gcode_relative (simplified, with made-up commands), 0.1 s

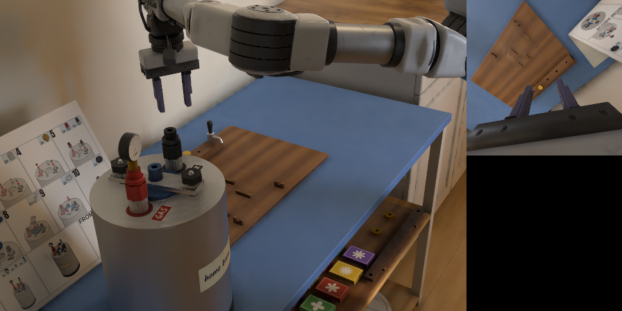R 808 0 231, -1 0 -100, 70 71 -1, 47. Base. Camera 215 1001 776, 36 -78 -51, -92 -39 -5

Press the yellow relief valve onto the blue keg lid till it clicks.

G91 G1 X5.8 Y-14.9 Z-17.9 A-0.1 B0.1 C-2.7 S47.0
